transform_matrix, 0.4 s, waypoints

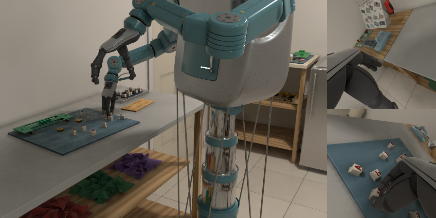R 260 -455 880, 0 0 -100, 76 65 0, 8, tips 16 30 124, 15 64 125, 7 43 74. L 470 56 1169, 0 0 -100, -100 0 0, 96, tips 15 12 123, 21 -106 124, 4 -106 125. Base. Camera 915 1009 1406, -51 -80 -31, -84 54 0
right matrix: -0.648 0.762 0.001 0.260 0.762 0.648 0.001 -0.455 0.000 0.001 -1.000 0.880; gripper: 0.008; thumb: 0.016 0.030 0.124; index: 0.015 0.064 0.125; middle: 0.007 0.043 0.074
left matrix: 0.001 -1.000 0.000 0.470 -1.000 -0.001 0.000 0.056 0.000 0.000 -1.000 1.169; gripper: 0.096; thumb: 0.015 0.012 0.123; index: 0.021 -0.106 0.124; middle: 0.004 -0.106 0.125
base: 0.000 0.000 0.000

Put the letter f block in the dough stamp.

right matrix: -0.648 0.762 0.001 0.260 0.762 0.648 0.000 -0.455 -0.001 0.001 -1.000 0.882; gripper: 0.000; thumb: 0.016 0.038 0.122; index: 0.016 0.056 0.123; middle: 0.007 0.043 0.071
